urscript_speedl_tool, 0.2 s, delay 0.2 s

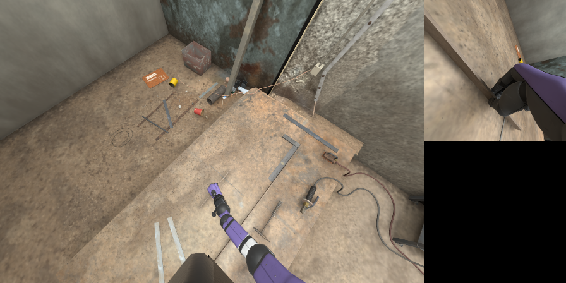R 22 1061 55, 27 91 30, -74 0 67, 0, tips 13 39 122, 22 54 121, 5 54 122, -8 29 64, -17 31 57. Base. Camera 1080, 0 93 36, 100 0 0

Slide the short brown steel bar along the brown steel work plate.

speedl(in_tool([0.000, 0.000, 0.000, 0.00, 0.00, 0.00]), a=5)
rq_move(255)
set_thumb([0.000, 0.000, 0.000])
set_index([0.000, 0.000, 0.000])
set_middle([0.000, 0.000, 0.000])
set_ring([0.000, 0.000, 0.000])
set_little([0.000, 0.000, 0.000])
set_base([-0.001, 0.137, 0.00])
